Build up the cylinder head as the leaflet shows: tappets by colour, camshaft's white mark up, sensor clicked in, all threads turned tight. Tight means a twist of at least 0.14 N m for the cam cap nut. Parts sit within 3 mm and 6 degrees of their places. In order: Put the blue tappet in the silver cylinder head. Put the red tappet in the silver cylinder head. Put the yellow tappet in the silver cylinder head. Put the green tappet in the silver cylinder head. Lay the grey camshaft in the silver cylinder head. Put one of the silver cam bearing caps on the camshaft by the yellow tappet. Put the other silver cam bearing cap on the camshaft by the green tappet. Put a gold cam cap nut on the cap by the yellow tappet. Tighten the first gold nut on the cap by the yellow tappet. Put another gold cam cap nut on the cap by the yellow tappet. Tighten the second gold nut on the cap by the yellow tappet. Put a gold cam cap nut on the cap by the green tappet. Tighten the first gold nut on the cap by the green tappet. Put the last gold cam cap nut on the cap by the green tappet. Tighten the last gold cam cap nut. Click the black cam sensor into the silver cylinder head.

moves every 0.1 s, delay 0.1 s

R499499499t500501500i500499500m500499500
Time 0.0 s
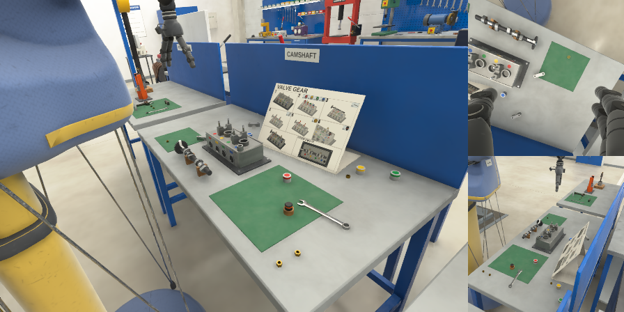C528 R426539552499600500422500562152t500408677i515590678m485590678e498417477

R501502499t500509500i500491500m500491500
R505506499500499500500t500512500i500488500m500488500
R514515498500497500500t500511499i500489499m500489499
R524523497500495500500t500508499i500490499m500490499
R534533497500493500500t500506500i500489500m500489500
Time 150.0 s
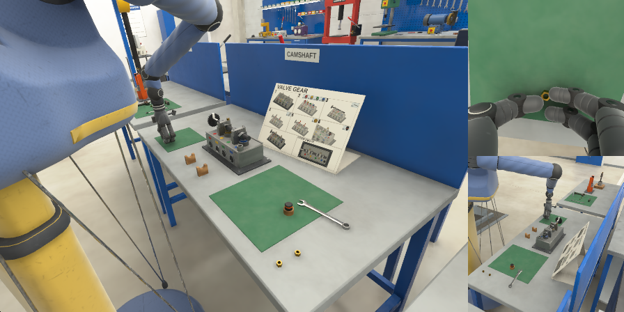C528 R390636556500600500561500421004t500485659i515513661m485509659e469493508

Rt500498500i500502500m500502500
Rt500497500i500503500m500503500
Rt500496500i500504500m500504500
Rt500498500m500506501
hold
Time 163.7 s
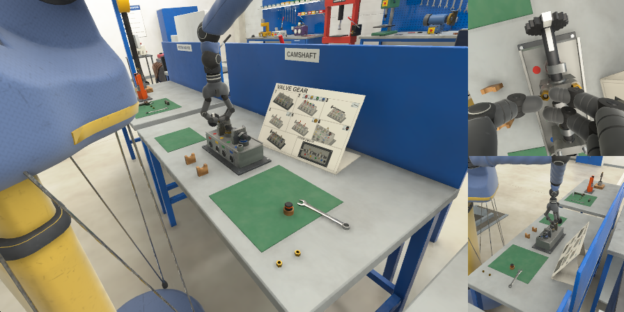C528 R467599514500600500600500510002t500484658i515513661m485506657e539449465

R495499500500550500500t500507496i500491496m500498500e507516495
R496499501500550500500e505517496
R496500501500550500500e504516497
R496500502500550500500
R497499502500550500500
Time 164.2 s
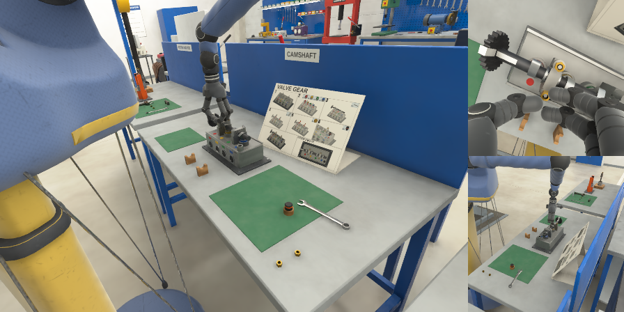C528 R465599515500600500575500434001t500484658i515513661m485504657e541455464

R498499502500550499500t500508497i500490496m500499500
R498500503500549499500e504513497
R499500503501550500500
R499500503501550500500
R500500502500550500500
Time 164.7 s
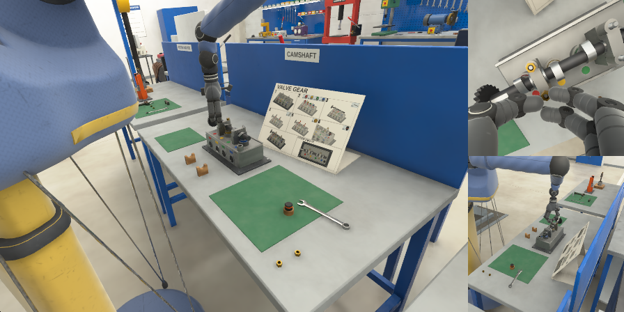C528 R465599517500600500484500401000t500485659i515513662m485503657e543464462

R501500502500549500500e504513496
R501500502500549500500
R501500501500549500500
R502500501500550500500e504513494
R502500501501550500500
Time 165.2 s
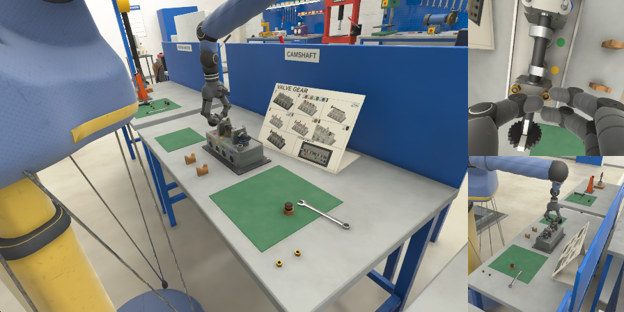C528 R465599518500600500417500444000t500485659i515513662m485503657e545470460

R502500500501549500500e504510494
R502500499500549500500
R502500499500550500500
R502500499500550500500i500489494
R501500498500549500500e504511493
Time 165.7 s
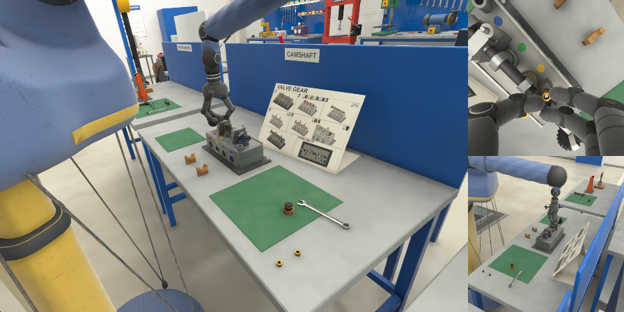C528 R467599518500600500408500540000t500486659i515513662m485503657e547477456

R501500498500549500500
R501500497500550500500
R501500497501550500500e504511492
R500500496501550499500t500504497i500493496
R499500496500549499500t500501500i500499500
